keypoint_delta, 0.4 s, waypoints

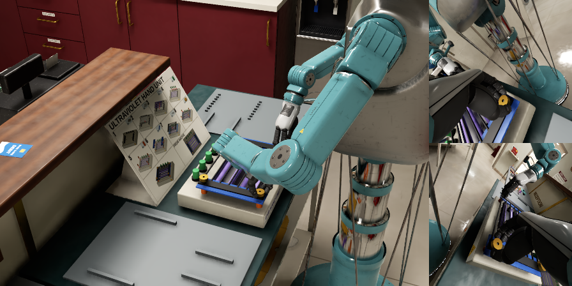R 211 953 1395, 0 100 0, -61 1 -79, 25, tips 13 27 124, 24 66 125, 6 67 125. L 111 953 1162, -1 100 -1, -77 -1 -64, 23, tips 16 -28 124, 24 -66 125, 6 -67 125. Base. Camera 1070, -1 56 83, 100 2 0

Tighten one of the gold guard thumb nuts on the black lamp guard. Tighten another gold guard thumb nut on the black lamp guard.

R498499501464501507538501490t500501500i500501500m500499500 L499500500534500492469499513t500499500i500500500m500501500 B500500500
